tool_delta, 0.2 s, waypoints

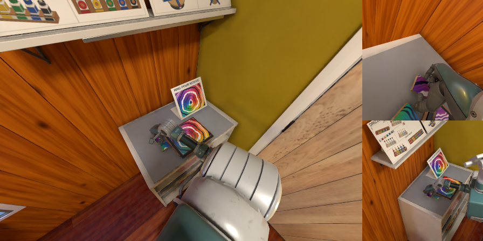R -157 680 434, -1 100 2, -76 -2 65, 25, tips 16 19 107, 17 75 108, 6 43 74, -10 40 66, -21 39 60. Base. Head -53 49. Camera 1557, 0 76 65, 100 0 0

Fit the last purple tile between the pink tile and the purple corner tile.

R500500500500500500485t500503499i500497499m500500498r500500498l500500498 B500500500 E500499
